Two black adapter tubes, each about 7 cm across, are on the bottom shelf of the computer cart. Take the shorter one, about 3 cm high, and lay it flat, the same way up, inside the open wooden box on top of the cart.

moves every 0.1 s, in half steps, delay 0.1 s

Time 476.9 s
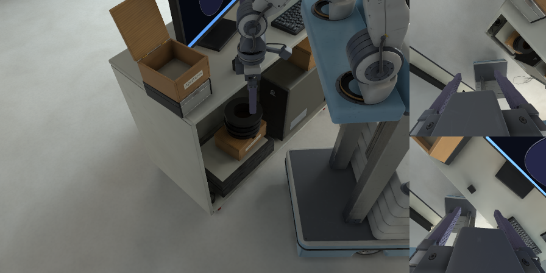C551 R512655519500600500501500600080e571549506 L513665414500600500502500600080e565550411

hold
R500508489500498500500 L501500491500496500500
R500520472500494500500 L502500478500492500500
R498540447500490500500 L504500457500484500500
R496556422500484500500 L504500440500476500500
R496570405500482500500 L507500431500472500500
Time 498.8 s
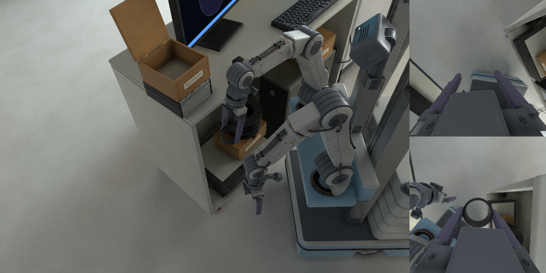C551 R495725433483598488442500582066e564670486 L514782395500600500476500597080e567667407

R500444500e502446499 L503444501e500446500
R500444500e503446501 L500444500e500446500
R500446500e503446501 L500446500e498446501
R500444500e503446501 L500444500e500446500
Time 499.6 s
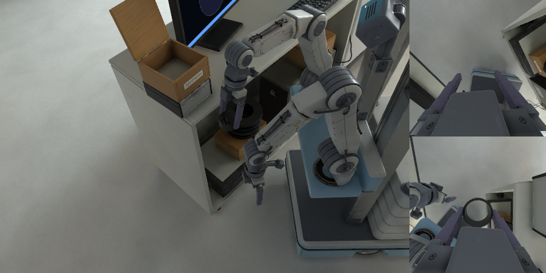C551 R495705434483598488442500582066e564651486 L514762395500600500476500597080e567648407

R500446500e502446499 L500446500e497446499
R500444500e502446499 L500444500e500446500
R500446500e502446499 L500446500e497446499
R500446500e502446499 L500446500e500446500
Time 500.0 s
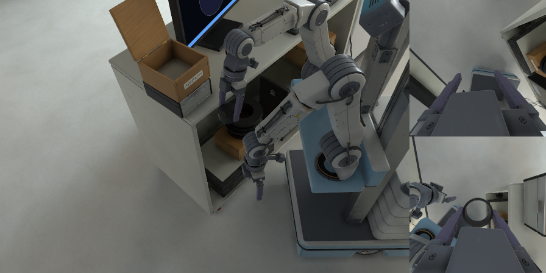C551 R495696434483598488442500582066e564642486 L514754395500600500476500597080e567639407

R500444500e502446499 L500444500e500446500
R500446500e503446501 L500446500e497446499
R500446500e503444501 L500446500e497446499
R500446500e503444501 L500446500e498446501
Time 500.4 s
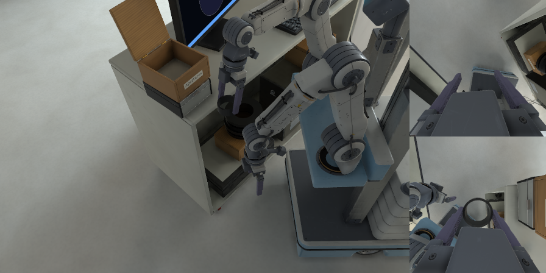C551 R495687433483598488442500582066e564633486 L514744395500600500476500597080e567630407

R500444500e503444501 L502446499e500446500
R500444500e502446499 L500444500e500446500
R500444500e502446499 L500446500e500446500
R500444500e502446499 L500444500e500446500
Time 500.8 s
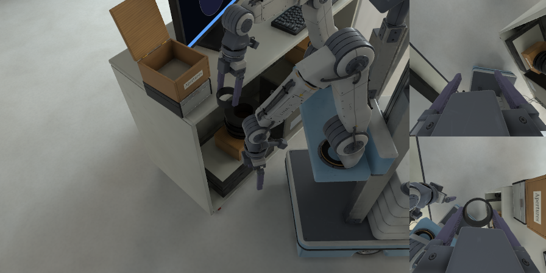C551 R495678434483598488442500582066e564623486 L514735395500600500476500597080e567620407

R500446500e502446499 L501446502e498446501
R500446500e502446499 L501446502e500446500
R500448500e503446501 L500448500e497448499
R500454500e503446501 L500454500e493448499
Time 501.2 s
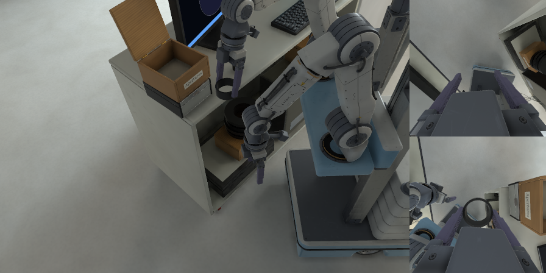C551 R495669434483598488442500582066e564614486 L514726395500600500476500597080e567611407

R500464500e503450501 L500464500e488454498
R500474500e503464501 L502474499e490466497
hold
R500492500
